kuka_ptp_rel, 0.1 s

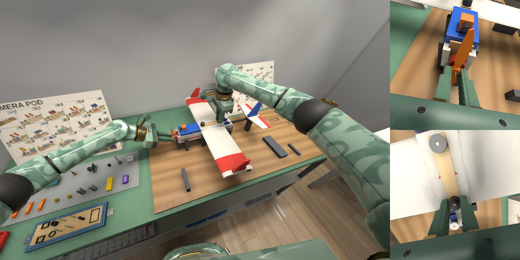R joints 85 25 -76 65 113 -114 -24, 601 -191 148, 0 -1 -100, 99 17 0, 18. L joints 64 34 -74 79 130 -47 -54, 558 48 98, 16 -85 -51, -98 -18 -1, 13. Torso joints 326. Base. Head -8 46. Camera 150 -10 563, 69 -10 -72, -14 -99 0

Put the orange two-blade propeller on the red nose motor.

R: PTP_REL {A1 -0.02, A2 0.14, A3 0.01, A4 0.14, A5 0.02, A6 -0.02, A7 0.00}
R: GRIP(12.4)
L: PTP_REL {A1 -0.12, A2 0.32, A3 0.13, A4 0.23, A5 0.10, A6 -0.11, A7 -0.08}
L: GRIP(0.4)
